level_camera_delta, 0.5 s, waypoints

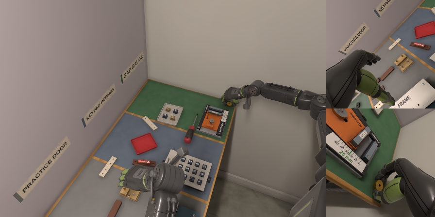R 379 924 942, 13 95 28, -92 0 40, 25, tips 15 25 124, 23 65 125, 6 67 125, -10 40 67, -21 39 60. L -64 703 337, 0 100 0, 81 0 -58, 96, tips 15 12 123, 21 -106 124, 4 -106 125, -13 -107 122, -28 -104 102. Base. Camera 1803, 0 71 70, 100 0 0

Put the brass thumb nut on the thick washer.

R499490499499501501483t501509498i499497498m500495499r500500495l501500495 L500500500500500500500 B501500500
